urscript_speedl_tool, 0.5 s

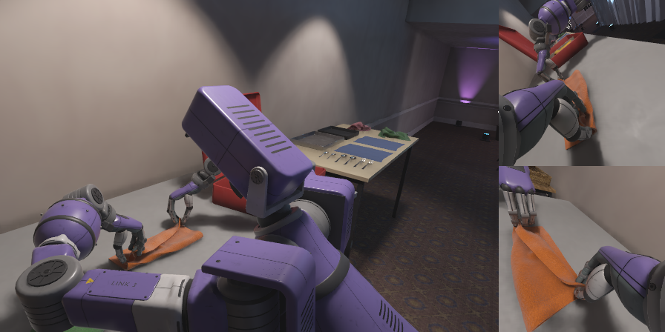R -189 567 1078, 0 98 -21, -100 0 -1, 7, tips 15 35 124, 21 57 126, 4 56 126, -12 58 122. L -278 558 841, 3 100 4, -57 5 -82, 30, tips 15 -23 124, 21 -70 126, 4 -68 125, -13 -68 122. Base. Camera 604, 3 31 95, 100 -9 0

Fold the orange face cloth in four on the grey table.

speedl(in_tool([0.000, 0.000, 0.000, 0.00, 0.00, 0.00]), a=5) # right
rq_move(255) # right
set_thumb([0.000, 0.007, 0.000]) # right
set_index([0.000, -0.015, -0.003]) # right
set_middle([0.000, -0.010, -0.001]) # right
set_ring([0.000, -0.017, 0.000]) # right
speedl(in_tool([0.000, -0.015, 0.001, 0.00, 0.00, 0.00]), a=5) # left
rq_move(224) # left
set_thumb([0.000, -0.014, 0.000]) # left
set_index([0.002, 0.018, 0.001]) # left
set_middle([0.000, 0.016, 0.000]) # left
set_ring([0.000, 0.018, 0.000]) # left
set_base([0.000, 0.000, 0.000])
